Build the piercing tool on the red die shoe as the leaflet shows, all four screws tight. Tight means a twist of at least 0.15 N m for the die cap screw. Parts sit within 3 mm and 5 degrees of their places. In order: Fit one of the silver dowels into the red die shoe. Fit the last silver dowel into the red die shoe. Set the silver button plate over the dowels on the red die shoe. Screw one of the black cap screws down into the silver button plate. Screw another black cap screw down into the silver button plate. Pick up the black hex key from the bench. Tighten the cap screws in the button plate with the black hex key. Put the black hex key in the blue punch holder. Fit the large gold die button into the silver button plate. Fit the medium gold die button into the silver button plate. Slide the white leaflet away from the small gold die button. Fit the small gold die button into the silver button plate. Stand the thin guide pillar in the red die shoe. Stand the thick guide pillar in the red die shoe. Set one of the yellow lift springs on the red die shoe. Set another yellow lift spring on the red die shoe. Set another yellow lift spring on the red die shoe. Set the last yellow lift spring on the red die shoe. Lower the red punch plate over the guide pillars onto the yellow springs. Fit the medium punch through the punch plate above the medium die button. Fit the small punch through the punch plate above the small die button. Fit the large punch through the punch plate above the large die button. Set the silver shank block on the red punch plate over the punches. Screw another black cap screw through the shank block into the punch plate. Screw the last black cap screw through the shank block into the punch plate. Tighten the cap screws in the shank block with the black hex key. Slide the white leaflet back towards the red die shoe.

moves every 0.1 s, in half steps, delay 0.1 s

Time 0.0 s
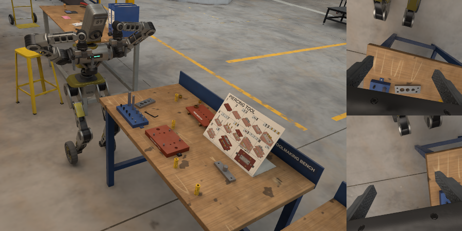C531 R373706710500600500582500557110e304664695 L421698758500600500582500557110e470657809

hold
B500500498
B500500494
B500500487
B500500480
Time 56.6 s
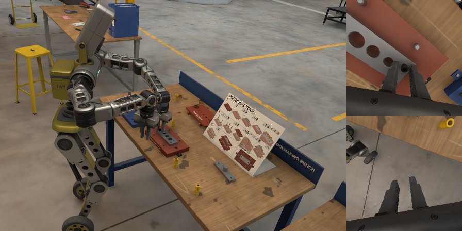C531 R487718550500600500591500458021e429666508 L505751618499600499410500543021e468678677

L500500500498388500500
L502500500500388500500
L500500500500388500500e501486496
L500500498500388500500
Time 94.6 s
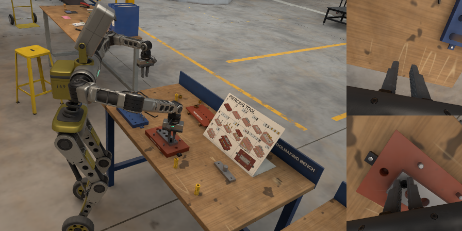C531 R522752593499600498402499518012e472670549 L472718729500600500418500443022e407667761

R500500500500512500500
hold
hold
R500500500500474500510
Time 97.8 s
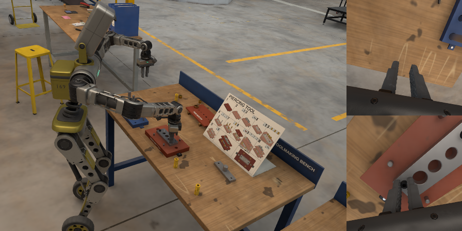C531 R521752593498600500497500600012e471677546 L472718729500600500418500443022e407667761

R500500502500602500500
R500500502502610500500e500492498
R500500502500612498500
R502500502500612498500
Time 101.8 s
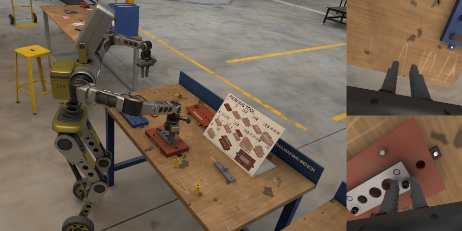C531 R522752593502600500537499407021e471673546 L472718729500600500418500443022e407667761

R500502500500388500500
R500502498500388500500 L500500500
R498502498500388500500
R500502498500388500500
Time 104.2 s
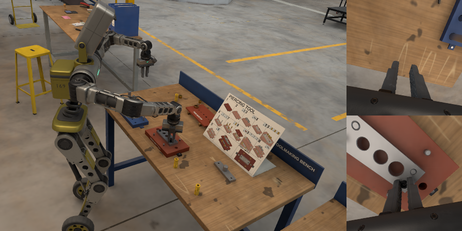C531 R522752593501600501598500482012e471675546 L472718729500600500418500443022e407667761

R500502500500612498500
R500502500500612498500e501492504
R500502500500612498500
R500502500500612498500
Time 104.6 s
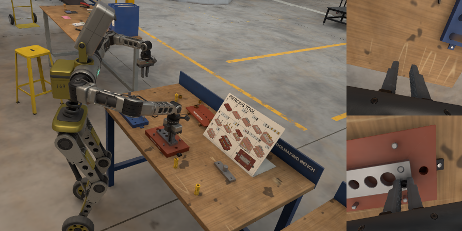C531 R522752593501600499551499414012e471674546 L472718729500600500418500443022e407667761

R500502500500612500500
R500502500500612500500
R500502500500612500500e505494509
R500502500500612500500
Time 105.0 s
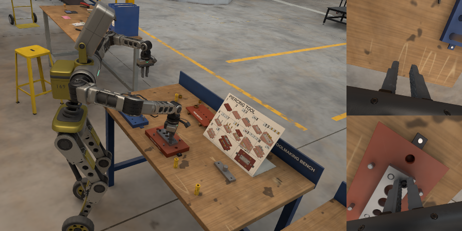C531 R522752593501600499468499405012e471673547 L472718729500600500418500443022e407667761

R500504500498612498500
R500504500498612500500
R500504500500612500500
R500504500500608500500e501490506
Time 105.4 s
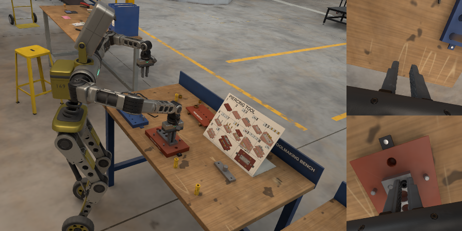C531 R522752593500600498408499462012e472672548 L472718729500600500418500443022e407667761

R500504502500590500500
R500504502500568500510
R500504502500536500500
R500504500500512500500
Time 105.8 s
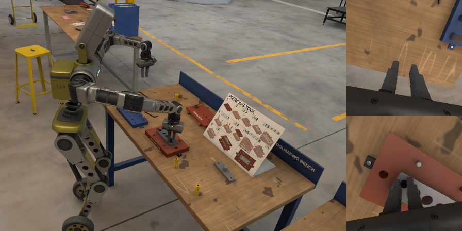C531 R522752593499600498404500529012e472670549 L472718729500600500418500443022e407667761

hold
hold
hold
R500482498500494502500 L504484488500496500509
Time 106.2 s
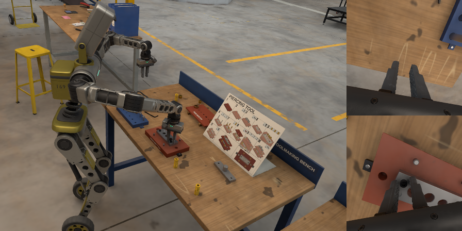C531 R521752593499600499406500534022e472670549 L472718729500600500418500443022e407667761

R497458493500484502500 L507476469500490500500
R483434479500464500500 L512504435500486500500
R466422456500444500500 L519544406500486500500
R449422435502434500500 L523568394500486500500e582484470
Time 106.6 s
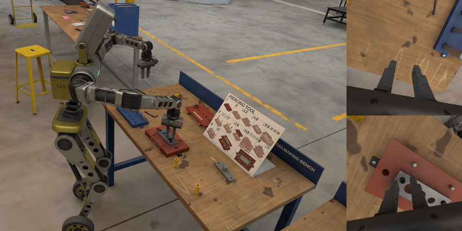C531 R519741590499600498401499515022e470666545 L474718719500600500423500436031e412665759

R437430421502432500500 L523576394500486500500e589486461
R432434414500432500500 L522580396498484500500
R431436412500430502500 L520582398498486500500
R429438412500430502500 L518582414498488500500
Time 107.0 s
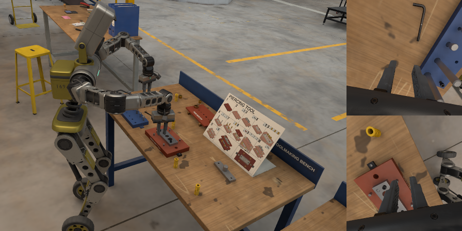C531 R505725572500600499407500464022e455659526 L479735695499600500430500428031e432663751

R431442412500430502500 L515578433498488498500
R436460419500428502500 L510568459500490498500
R446482433500430502500 L505554481500494500500
R466508458500448502500 L503530494498496500500
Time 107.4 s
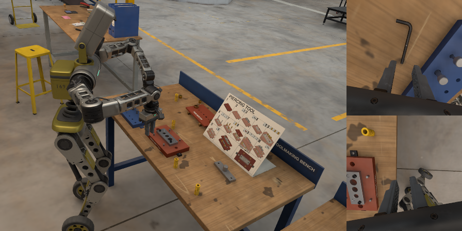C531 R491715554501600499439500421022e435663511 L481751683500600500436500423031e446669740

R485524481500466502500
R495520493500484502500
R500506498500496500500
hold
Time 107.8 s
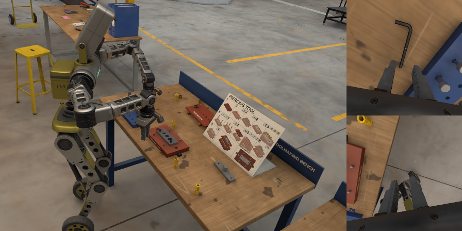C531 R487718550500600500458500409022e429667508 L482753682500600500437499422031e447671740

L500500500
R500500500 L500504500
L502520502502504500500
L503536505502506500500
L503544505e507514495
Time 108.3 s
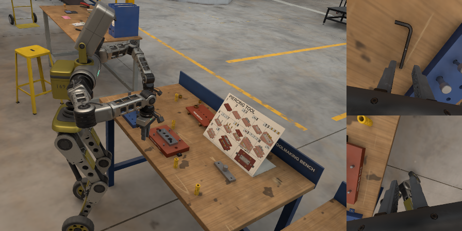C531 R487718550500600500458500409022e429667508 L482755682500600500436500423031e448672739

L502542502
L500526500
hold
L500502500500500498470
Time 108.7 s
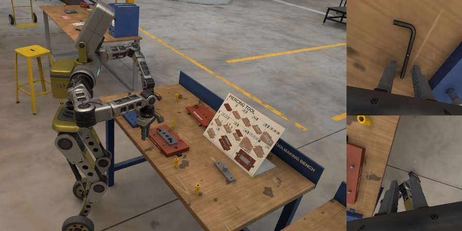C531 R487718550500600500458500409022e429666508 L482763683500600500435500424031e449675738

hold
L502502502500500500500
hold
hold
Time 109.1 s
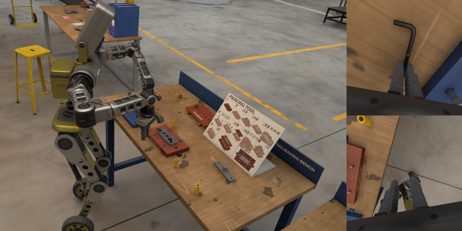C531 R487718550500600500458500409022e429666508 L482763683500600500435500424006e449675738

hold
R503496521506496499508 L500482500498496502500
R507488548513492496500 L499458494493490505500
R510480578520486491500 L496430475484480512500
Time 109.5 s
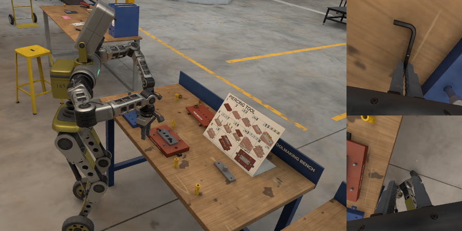C531 R488717553501600503460503408030e429666508 L482760682499600499437498423006e449675738

R514474605528480488500 L491408456477472517500
R515470622532476489500e537478522 L492398438471468518500
R514468630536476491500e540476527 L492398424469466515500e498470500
R514464630538476492500e544482529 L491398418469466515500
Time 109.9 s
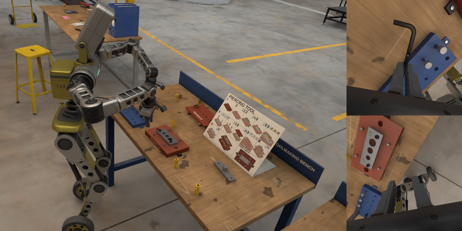C531 R491712577507597524476525406030e436663511 L480740671490597479456477413006e446670741

R512464629537476494500e548486532 L491396416468466513500
R512464631537476496500e553492537 L493398416466466509500
R512464629539476496500e556498543 L495402416465464507500
R511466623537476498500e555502547 L499416417461462506500
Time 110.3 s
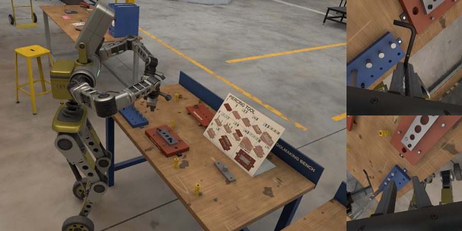C531 R493704606503586551494551414030e447659519 L479717653491588453483452414006e446664740

R509468611535478499500e553508549 L500438425461462504500
R507476584526484500500 L502476452467470501500
R505486557516490501500 L501508478478480499500
R501508543508496501500 L501516492490490498500
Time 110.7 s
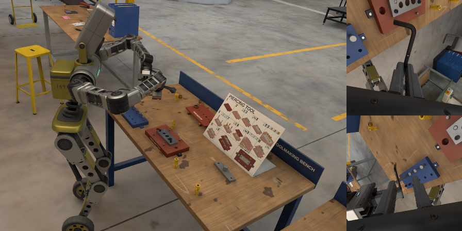C531 R495698627494573568505569427030e458660528 L479707639504573431504431427006e445663741

R500528538
R498542540
R497546542
R496544540
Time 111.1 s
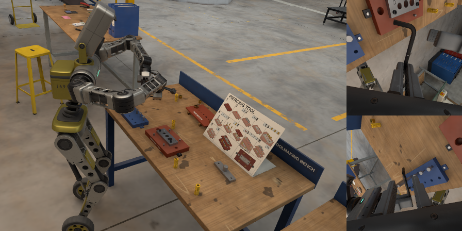C531 R495704637493571570506570429030e463662534 L479709638506571430506430429006e444664742

R497534534
R497518520
R499506506500500498470
hold
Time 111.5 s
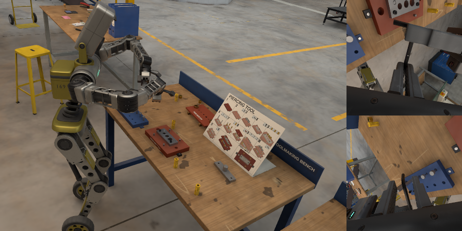C531 R494710643494571570506570429029e467664539 L479709639506571430506430429006e444664742

R500500498
hold
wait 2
L500500502500500500524
hold
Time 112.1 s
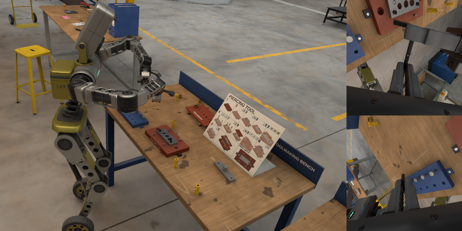C531 R494710643494571570506570429005e467664539 L479709638506571430506430429006e444664742

hold
hold
L499494506
L497482518
L497466532
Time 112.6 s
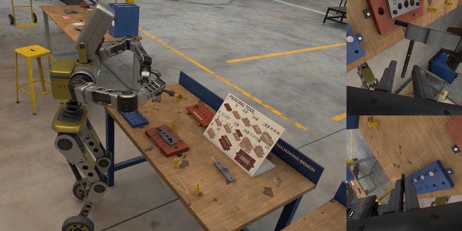C531 R494710643494571570506570429005e467664539 L479708639506571430506430429030e443664742

L497452546
L496452548
L496464538
L499480522
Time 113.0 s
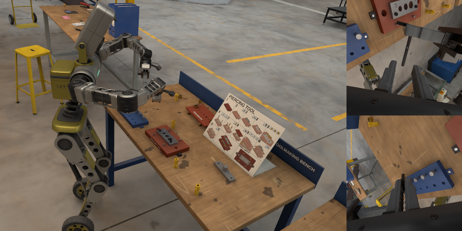C531 R494710643494571570506570429005e467664539 L478699648506571430506430429030e436663748

L501492508
L500498500
hold
hold
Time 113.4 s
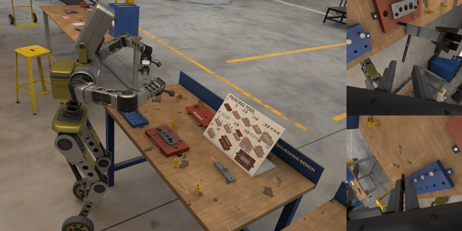C531 R494710643494571570506570429005e467664539 L478696651506571430506430429030e434663749

R504514488490490500500 L499506520506496501500
R508530475478478497500 L499514544512492502500
R512548461465466492500 L498524577520484503500
R516564448454456487500 L494532602530480505500
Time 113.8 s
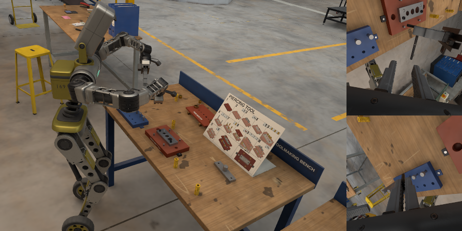C531 R495715639488579560516562423005e468665541 L477698658508575435510434425030e431663751

R522570441451450480500 L493536618535478508500
R524570437451448476500e517484549 L493538624537476510500e446502524
R528566438454450472500 L492536628537474512500e448506520
R529560444458454469500 L490536630537474512500e453510517
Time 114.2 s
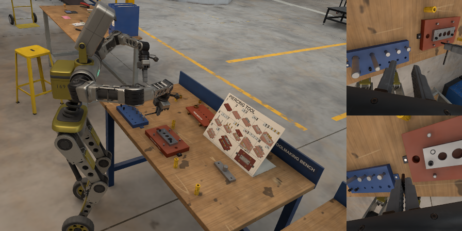C531 R500730626486597522554526420005e472663551 L476706684513590458527456414030e419664757

R523550457470464475500 L490536630536476514500e459512514
R514534474482476483500 L490536628534476515500e468512509
R506518489 L489534622532476517500
R503504496498498498500 L488528612530478517500
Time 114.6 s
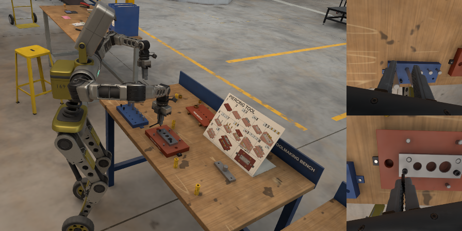C531 R504740617499600500574501433005e474661556 L473714712508598485547483413030e410667760

L491522584522484514500
L496514554515490508500
L498508526507494505500
hold
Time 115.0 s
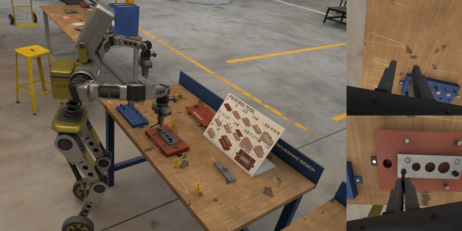C531 R505740617500600500574500433005e474661556 L472718729501600499557499418030e407669761

L500500500
hold
R498502500
R496510497
R496520497
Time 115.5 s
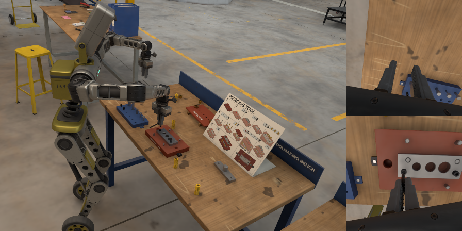C531 R504740617500600500574500433005e474661556 L472718729500600500558500418030e407669761

R498522498
R500518500
R500512500
R500508500
